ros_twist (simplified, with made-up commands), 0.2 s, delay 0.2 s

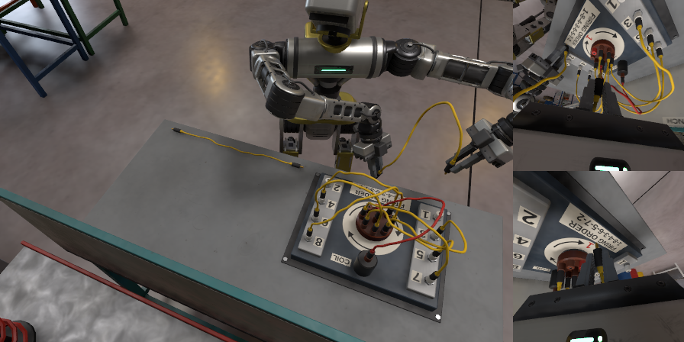R 325 156 143, 39 28 -88, -58 81 0, 15. L 427 299 318, 12 -58 -81, 99 17 3, 15. Base. Camera 985 -142 1033, -59 -9 -80, -7 100 -5

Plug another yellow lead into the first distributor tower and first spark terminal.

right_twist: {linear: {x: 0.186, y: -0.007, z: 0.103}, angular: {x: 0.19, y: -0.31, z: -0.43}}
right_gripper: {position: 0.000}
left_twist: {linear: {x: 0.027, y: 0.077, z: -0.211}, angular: {x: 0.10, y: 0.05, z: 0.67}}
left_gripper: {position: 0.000}
cmd_vel: {linear: {x: 0.000, y: 0.000}, angular: {z: 0.00}}
